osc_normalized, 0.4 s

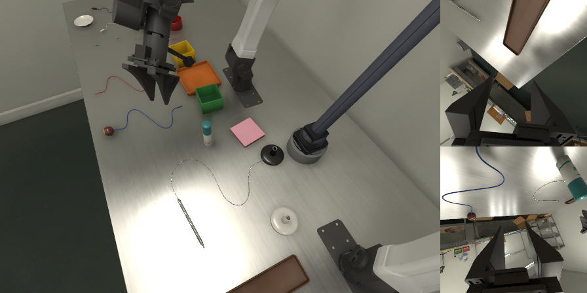R 340 -236 117, 47 57 -67, -69 71 12, 44. L 320 334 103, 52 -35 -78, -19 84 -50, 75. Camera 335 197 563, -18 -46 -87, -93 37 -1

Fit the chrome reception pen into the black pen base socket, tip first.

[0.040, 0.375, -0.085, 0.058, -0.066, 0.409, 0.09, 0.000, 0.000, 0.000, 0.000, 0.000, 0.000, -1.00]
